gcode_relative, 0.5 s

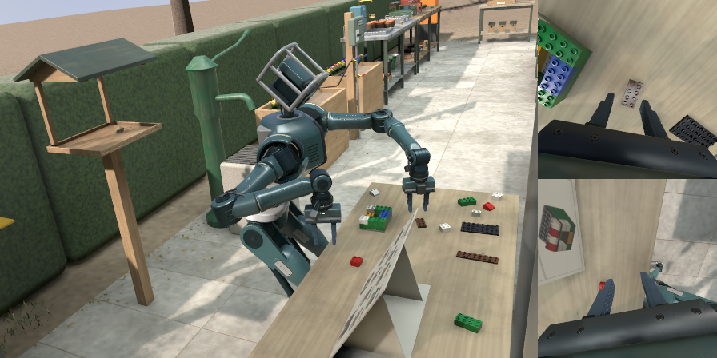R 235 -425 136, 1 0 -100, -99 -14 -1, 46. L 510 -24 66, -2 1 -100, 96 26 -1, 46. Base. Camera 538 -1749 917, -31 87 -38, 95 29 -10

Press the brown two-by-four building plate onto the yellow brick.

T2 G91 G1 X9.7 Y-1.9 Z-9.4 A-0.1 B0.1 C-4.0 S45.6
